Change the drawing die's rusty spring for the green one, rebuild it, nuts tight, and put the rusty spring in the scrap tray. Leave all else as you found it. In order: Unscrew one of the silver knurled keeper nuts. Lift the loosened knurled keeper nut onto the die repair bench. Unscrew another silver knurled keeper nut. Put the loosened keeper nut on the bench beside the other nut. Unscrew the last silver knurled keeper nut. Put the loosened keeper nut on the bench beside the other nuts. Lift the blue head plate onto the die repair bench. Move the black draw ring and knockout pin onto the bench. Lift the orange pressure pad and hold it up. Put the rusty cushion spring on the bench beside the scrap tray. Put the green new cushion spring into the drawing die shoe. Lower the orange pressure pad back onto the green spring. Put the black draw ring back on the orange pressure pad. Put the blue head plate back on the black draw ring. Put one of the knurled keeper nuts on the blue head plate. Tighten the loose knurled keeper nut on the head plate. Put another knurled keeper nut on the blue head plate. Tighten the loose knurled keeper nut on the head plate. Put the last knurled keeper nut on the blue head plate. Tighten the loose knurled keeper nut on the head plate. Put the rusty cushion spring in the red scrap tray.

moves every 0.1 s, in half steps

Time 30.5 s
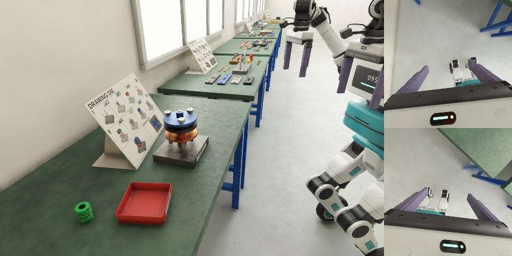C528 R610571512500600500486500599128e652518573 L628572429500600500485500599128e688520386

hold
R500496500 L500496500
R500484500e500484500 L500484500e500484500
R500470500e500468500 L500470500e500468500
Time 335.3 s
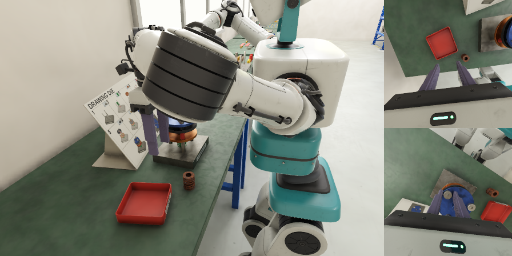C528 R493593466500600501500501400034e537509525 L474582384500600500535500594054e498514313

R500502500500384500500
R500500500500384500500
R500500500500386500500e495524510
R500500500500386500500
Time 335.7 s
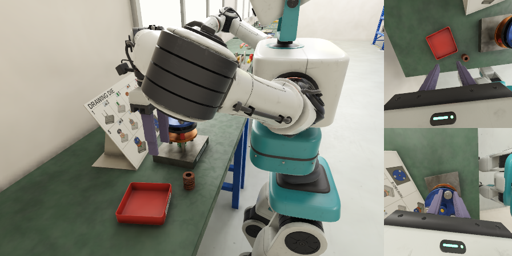C528 R493594467500600500583501445034e535515527 L474582384500600500535500594054e498514313

R500500500500384500500
R500500500501384499500e493520507
R500500500501384499500
R500500500500384500500
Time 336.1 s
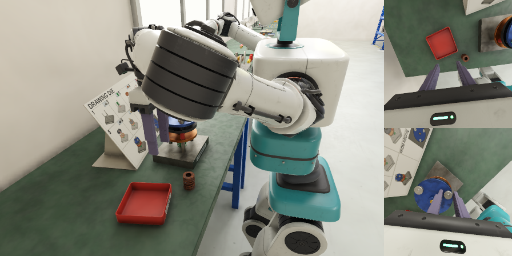C528 R493593466500600501596500529034e534520529 L474582384500600500535500594054e498514313

R500502500499384499500e497518506
R500502500500384500500
R500500500500384500500
R500500500501384499500
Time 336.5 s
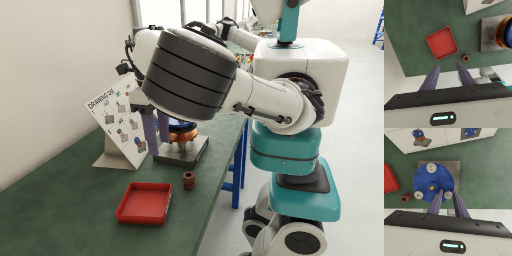C528 R493594466500600500538500592034e533524530 L474582384500600500535500594054e498514313

R500500500500384500500e494514500
R500500500500384500500
R500500500500392500467
R500500500500432500500
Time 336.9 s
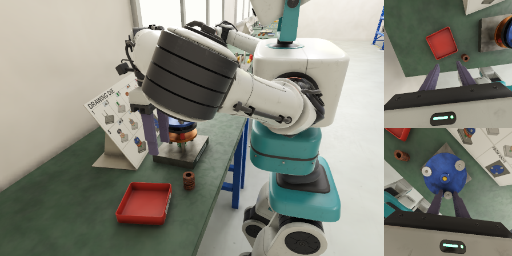C528 R493594467500600500455500589034e532528531 L474582384500600500535500594054e498514313

R500500500501476501500
R500500500501496501500
hold
hold
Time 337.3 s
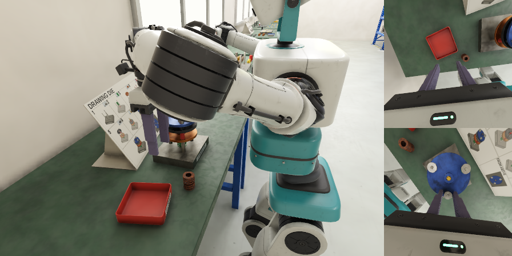C528 R493594467499600500445499584034e532529531 L474582384500600500535500594054e498514313

hold
hold
hold
hold
R500500500500546500500e503486497
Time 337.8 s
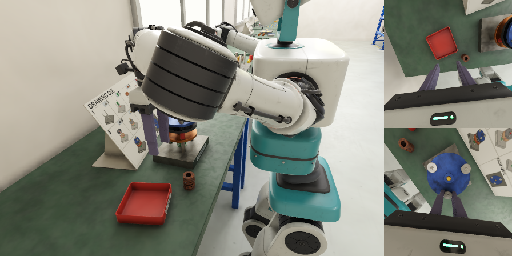C528 R493594466500600500446500584024e532529531 L474582384500600500535500594054e498514313

R500500500500594500500
R500500500500610500500
R500500500500612500500
R500500500500612500500e504480496
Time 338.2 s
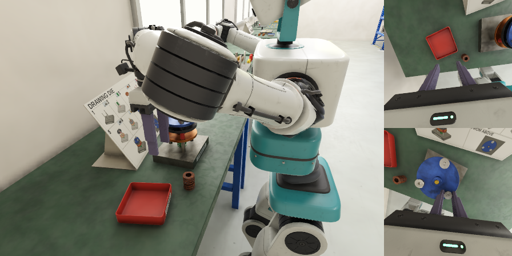C528 R493594467500600500519500598024e533526530 L474582384500600500535500594054e498514313

R500500500500610500500
R500500500500610500500
R500500500500612500500e506482497
R500500500500612500500
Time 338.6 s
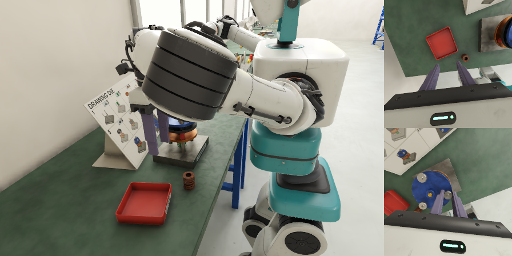C528 R493594467500600500580500560024e534521529 L474582384500600500535500594054e498514313

R500500500500612500500e506478495
R500500500500612500500
R500500500500612500500e507476493
R499500499500610500500
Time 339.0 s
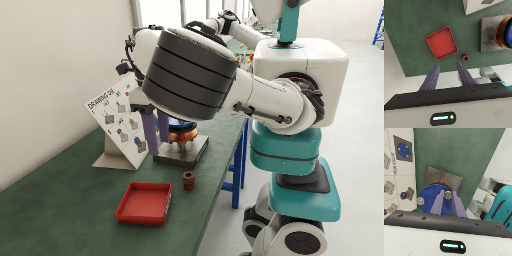C528 R493594467500600500598500479024e535516528 L474582384500600500535500594054e498514313

R499500499500610500500
R499500499500612500500e507474490
R500500500500612500500
R500500500500612500500
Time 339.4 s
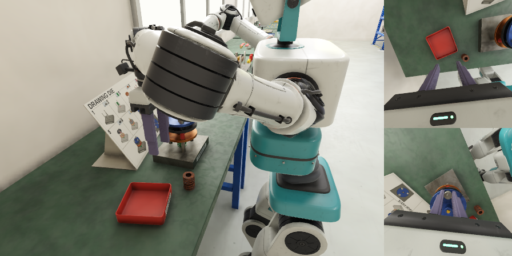C528 R493594467500600500540500408024e536511526 L474582384500600500535500594054e498514313

R500500500501608501500
R499500499501592501500e506474486
R500500500500574500500
R500500500500566500500
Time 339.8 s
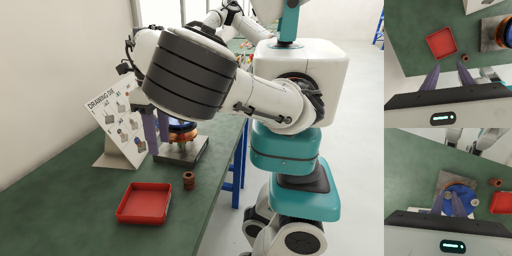C528 R493594466500600500471500404024e538507524 L474582384500600500535500594054e498514313

R500500500500566500500
R500500500500566500500e505478485
R500500500500566500500
R500500500500566500500
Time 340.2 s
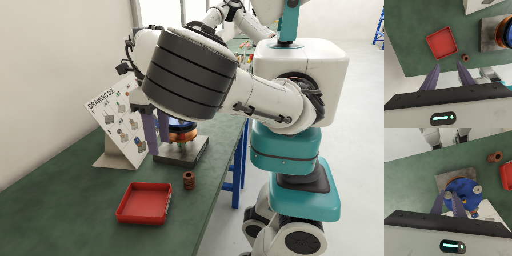C528 R493594466500600500430500429024e539503521 L474582384500600500535500594054e498514313

R500500500500564500500
R500500500500490500500
hold
hold
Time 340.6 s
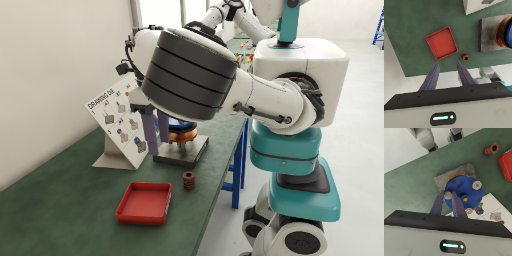C528 R493594466500600500424500435025e539502521 L474582384500600500535500594054e498514313

hold
hold
R499500501500522500500
R499500501500550500500
R500500500500564500500
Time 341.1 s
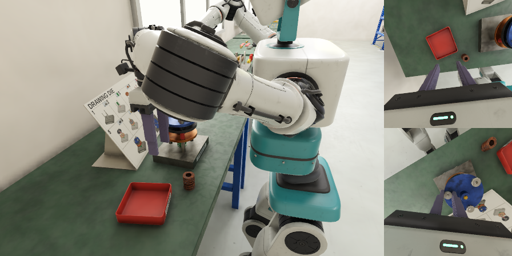C528 R493594466500600500418500443025e539501520 L474582384500600500535500594054e498514313

R500500500500566500500e508476482
R500500500500564500500
R500500500500558500500
R500500500500536500500
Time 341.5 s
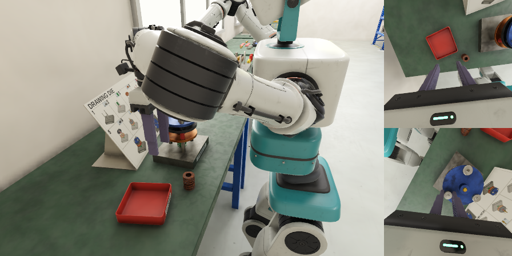C528 R493594466500600500400500492025e541497517 L474582384500600500535500594054e498514313

R499500501500516500500
hold
hold
R500500500500502500514 L509500513
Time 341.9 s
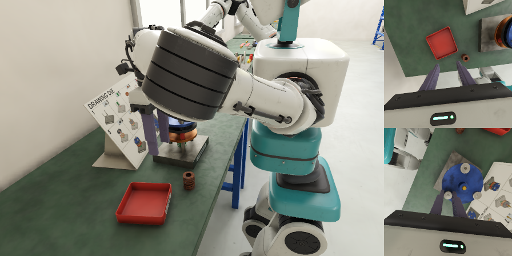C528 R493594467500600500400500497025e541497516 L474582384500600500535500594054e498514313

R500498500 L522504526
R500484500 L536512541
R500468500 L545522554
R501454501 L549538558
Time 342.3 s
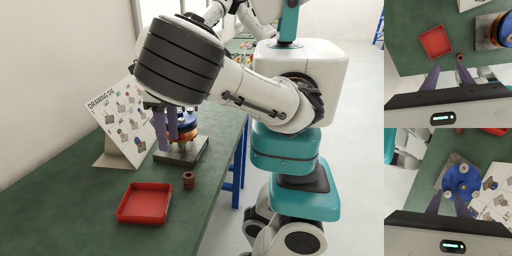C528 R493590466499600500400499498039e542496517 L481584393500600500535500594054e494511319

R501456504 L548556554e474486554
R507464516 L537574542e472496551
R519476535 L527584532e467512547
R529484560 L519590523e468524541
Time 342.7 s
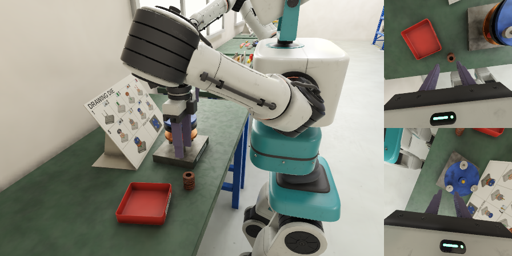C528 R495582470500600500400500498039e548494520 L489599402500600499535501594054e487510331

R537488578e559524563 L511586514e472528534
R543492586e561542574 L507568507
R542494589e563558576 L503548503
R544496591e566560567 L500530500
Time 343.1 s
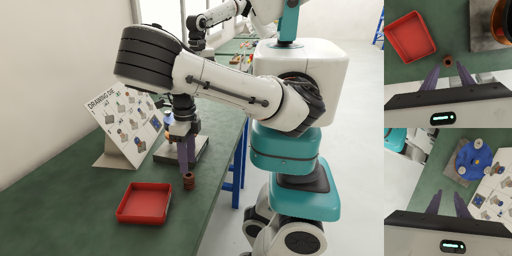C528 R503580489499600499400499498039e562502536 L491615404500600500535500594054e482515337

R544498591e567566560 L500516500
R544498591e568564549 L500506500
R544500591
R541498585
